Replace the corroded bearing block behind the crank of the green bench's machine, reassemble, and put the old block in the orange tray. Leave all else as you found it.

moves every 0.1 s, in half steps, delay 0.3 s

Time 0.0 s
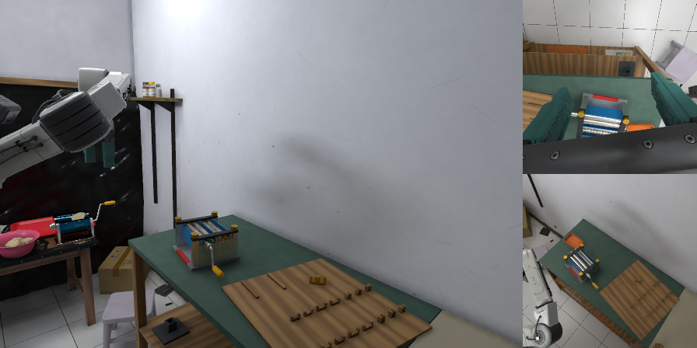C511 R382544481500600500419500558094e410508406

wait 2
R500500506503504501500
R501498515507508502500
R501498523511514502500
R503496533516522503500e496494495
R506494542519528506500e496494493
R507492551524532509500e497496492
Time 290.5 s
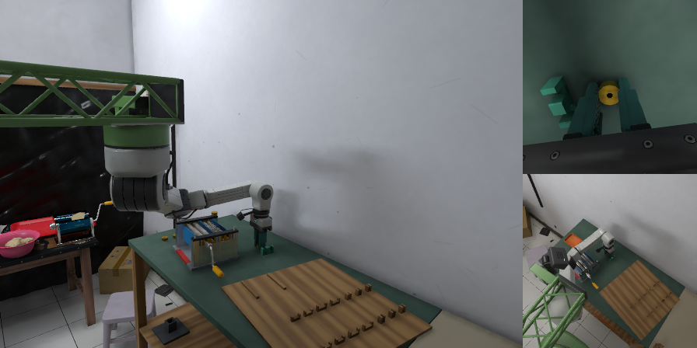C511 R504639552500600500448500585023e428584518

R487436486500460500500
R476432474500434500500
R468438469500412500500e465486504
R465442466498402501500e454452514
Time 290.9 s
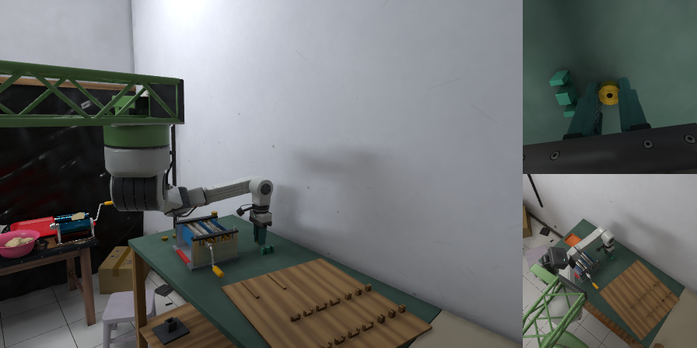C511 R503631551500600500439500579023e427581519

R464442464498400501500e448422520
R464444462498400501500e445412517
R464444462498400501500e451420511
R464448464498398501500e459442504
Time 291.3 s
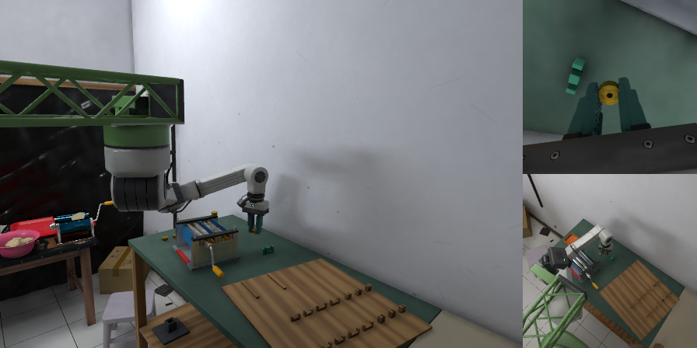C511 R497617544500600501404500527023e417573521

R466456463498398501500e461458498
R466466463498400501500e460474495
R464478464500400500500e463494492
R467490465500402500500e467502490
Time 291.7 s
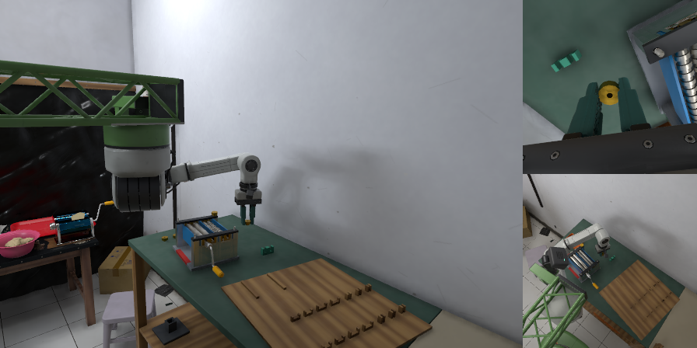C511 R489606536500600501411500455023e408559522

R469496466500410500500e467498490
R477506476498434501500e474500492
R487514486498462501500e487512494
R496510493500482500500e497510497
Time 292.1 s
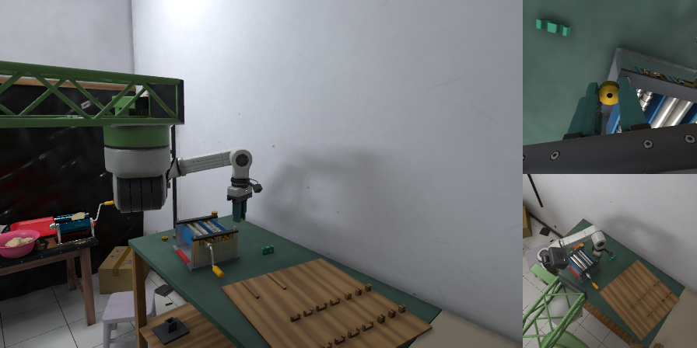C511 R482602528500600501463500407023e400558520

hold
R500500500
hold
hold
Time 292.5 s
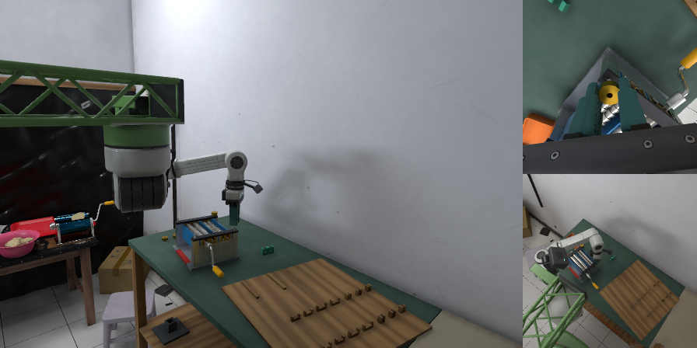C511 R479604526499600500488500401023e399560519

R501508502
R501518502499500498500
R500522500
R500520500
R500512500
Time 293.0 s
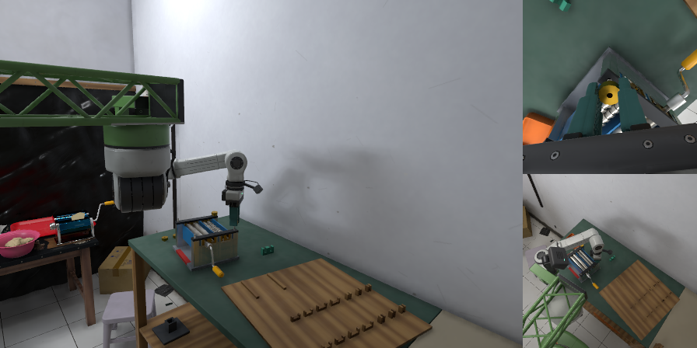C511 R479606526500600500487500401023e398561519

hold
hold
R500502500500544500500
R500502500500588500500e496488501
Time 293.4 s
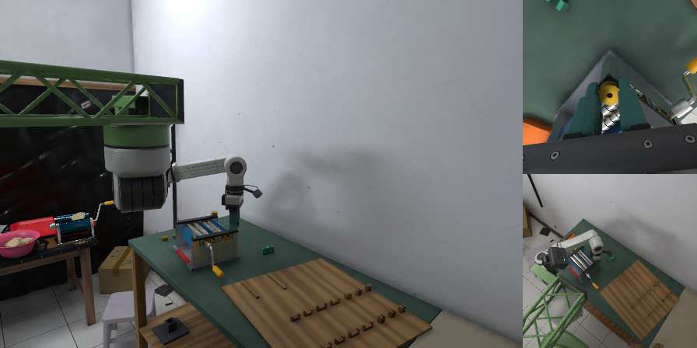C511 R479609526500600500488500401023e398563518

R500502500500606500500
R500502500500608500500e501488502
R500502500500608500500
R500502500500608500500e496486501
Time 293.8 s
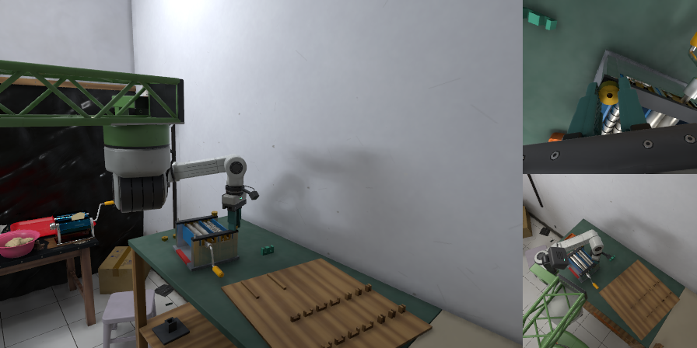C511 R479609526500600500441500419023e398561519

R500502500500608500500
R500502500500608500500
R500502500500608500500
R500502500500608500500
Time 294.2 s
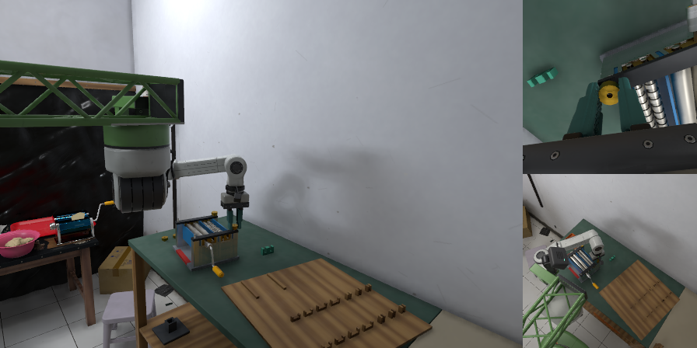C511 R479609526500600500401500484023e398558519

R500502500500608500500e497510499
R500504500500608500500
R498504501500608500500
R498504501500608500500
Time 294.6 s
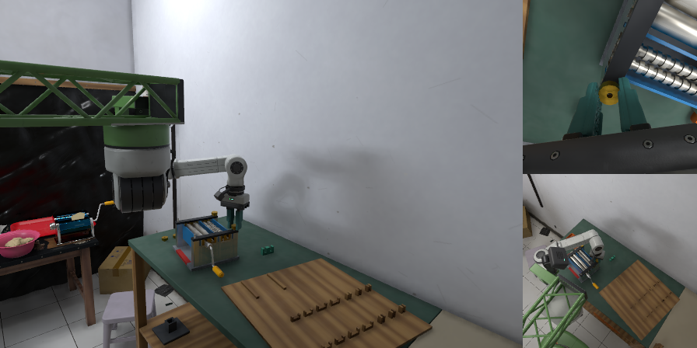C511 R479609526500600500419500559023e398559519

R498504501500608500500
R498504501500608500500
R498504501500608500500
R498504501500608500500e499510498
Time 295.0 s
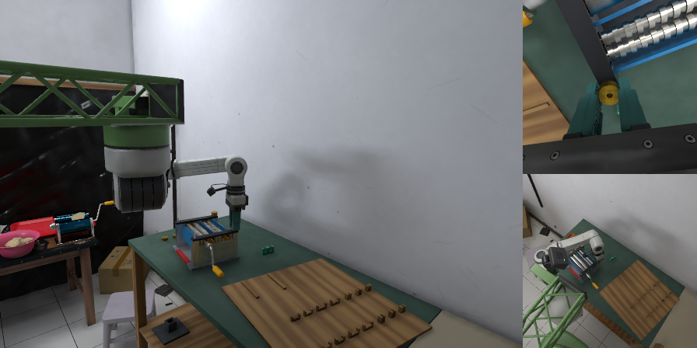C511 R479609526500600500484500599023e398558519

R498504501500608500500
R498504501500608500500
R498504501500608500500
R499504503500608500500
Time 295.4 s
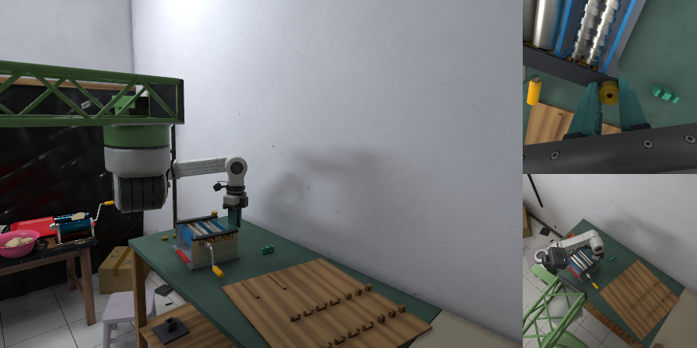C511 R479609526500600500559500581023e398559519

R499504503500608500500
R499504503500606500500
R499504503500606500500e499512498
R499504503500608500500
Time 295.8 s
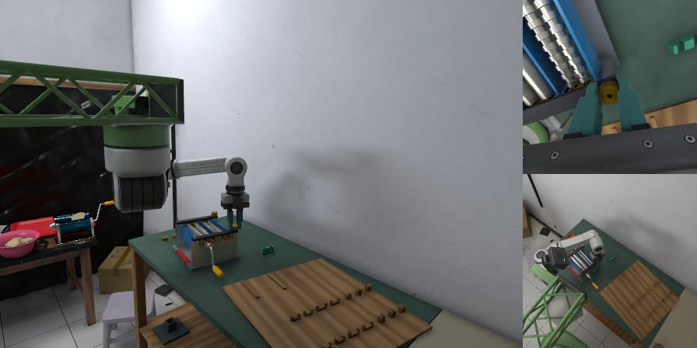C511 R479609526500600500599500516023e398558519

R501504502500608500500
R501504502500600500510
R501504502500564500508
R501504502500526500500
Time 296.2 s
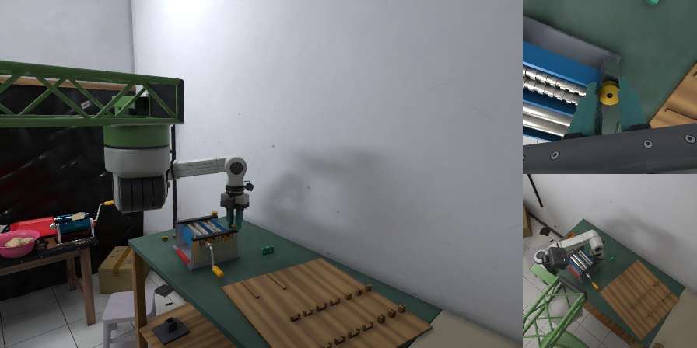C511 R479609526500600500581500442023e398559519

hold
hold
hold
R500498500500492500500
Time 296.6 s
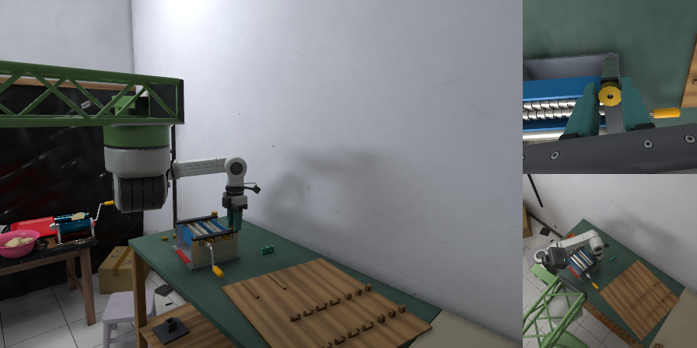C511 R479610526500600500561500421031e398559519

R500498500500456500500e496500499
R500500500500418500500
R497500499500398500500
R499500498500394500500e499512498
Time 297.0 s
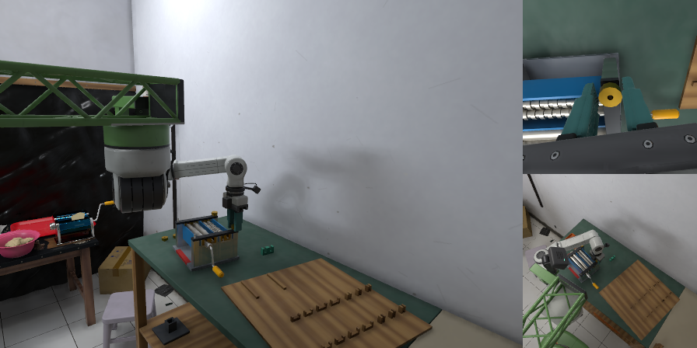C511 R479609526500600500571500430031e398559519

R500500500500394500500
R500498500500394500500e502508499
R500498500500394500500
R500500500500394500500e499482503
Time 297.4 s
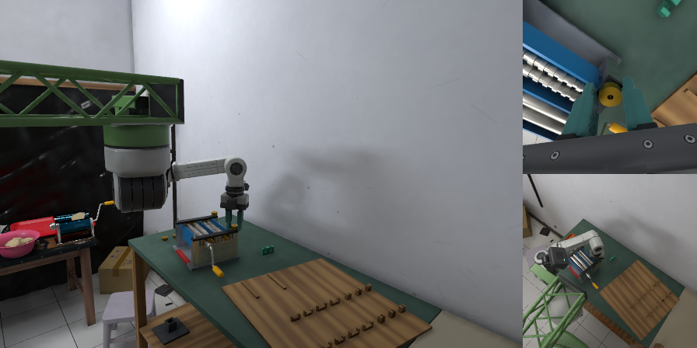C511 R479610526500600500600500498031e398562519

R500500500500392500500
R498498501500392500500e498492501
R500500500500394500500
R500500500500394500500
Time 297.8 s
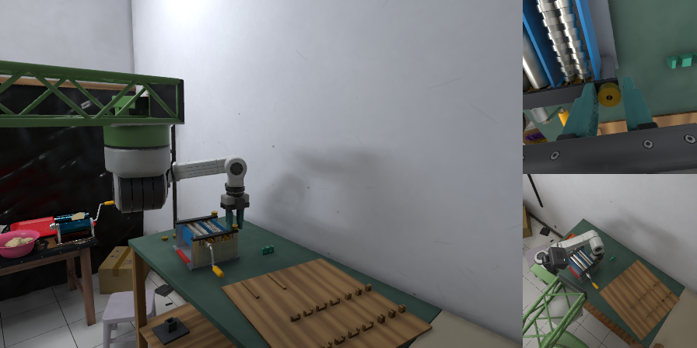C511 R479609526500600500572500570031e398560519

R501500497500394500500e504514499
R499500498500394500500e503492501
R500500500500394500500e497476503
R500500500498394501500
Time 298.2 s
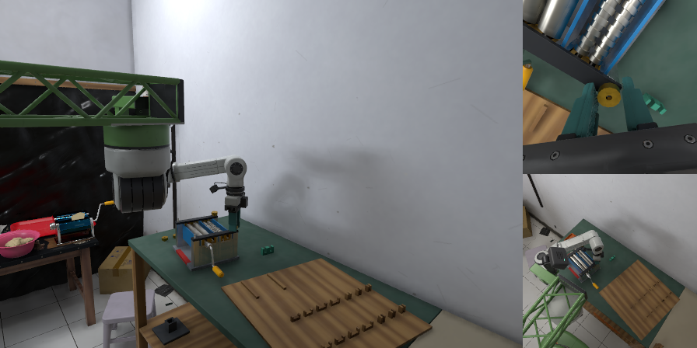C511 R479610526500600500502500600031e398563519

R500498500498392501500
R500500500500392500500e499512498
R500498500500394500500
R500498500500394500500e497504499
